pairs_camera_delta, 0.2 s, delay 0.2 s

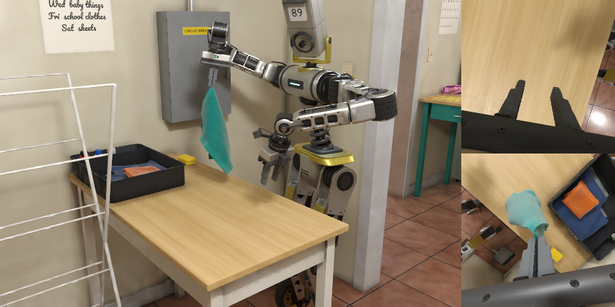R -76 -276 1735, -16 97 17, -98 -13 -16, 2. L 128 85 1452, -18 85 50, 76 -20 62, 40. Base. Camera 631, -1 -96 -28

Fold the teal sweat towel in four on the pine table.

R: position x=-1 y=+0 z=+1 rotation rx=-0.2 ry=+0.0 rz=+0.1 grip=-2 | L: position x=+0 y=+0 z=+0 | base forward=+0 left=+0 turn_left=+0.0
